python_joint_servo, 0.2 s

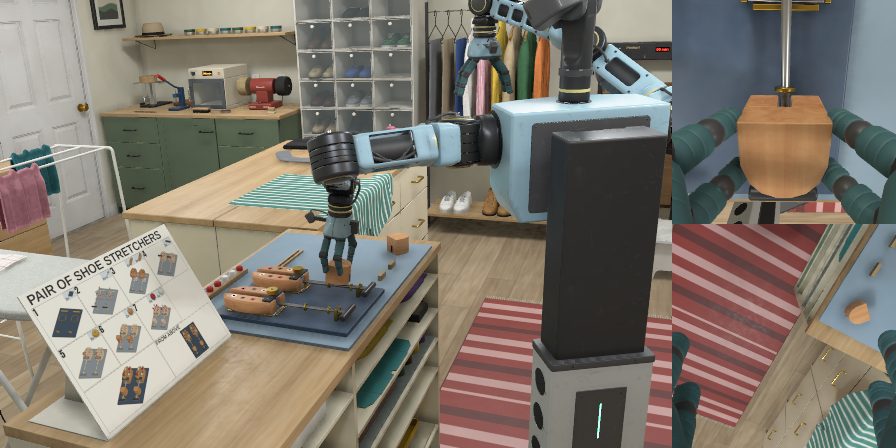R joints 129 -19 -120 25 145 -108 -48, 463 58 1367, 1 1 -100, 0 100 1, 112, tips 19 -66 131, 19 66 131, -19 66 131, -19 -66 131. L joints 81 110 -107 122 -107 67 -13, 261 486 982, 5 8 -100, 88 -47 0, 48, tips 18 32 131, 19 -32 131, -19 -29 131, -19 30 131. Torso joints 825. Base. Camera -1326 604 1605, 95 -7 -31, -9 -99 -5
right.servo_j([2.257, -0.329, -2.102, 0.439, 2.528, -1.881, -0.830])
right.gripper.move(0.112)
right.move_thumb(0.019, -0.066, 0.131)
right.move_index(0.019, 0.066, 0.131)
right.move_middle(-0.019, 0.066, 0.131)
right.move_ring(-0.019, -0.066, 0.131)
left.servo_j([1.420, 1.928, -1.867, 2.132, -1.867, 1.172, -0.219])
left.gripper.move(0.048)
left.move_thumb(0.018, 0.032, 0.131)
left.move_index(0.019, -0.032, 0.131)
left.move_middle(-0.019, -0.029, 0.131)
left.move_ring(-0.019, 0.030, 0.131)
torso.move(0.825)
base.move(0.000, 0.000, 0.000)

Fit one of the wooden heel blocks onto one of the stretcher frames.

right.servo_j([2.255, -0.330, -2.102, 0.437, 2.527, -1.881, -0.831])
left.servo_j([1.408, 1.926, -1.886, 2.153, -1.925, 1.145, -0.173])
left.gripper.move(0.033)
left.move_thumb(0.018, 0.020, 0.129)
left.move_index(0.019, -0.010, 0.125)
left.move_middle(-0.019, -0.010, 0.126)
left.move_ring(-0.019, 0.011, 0.126)
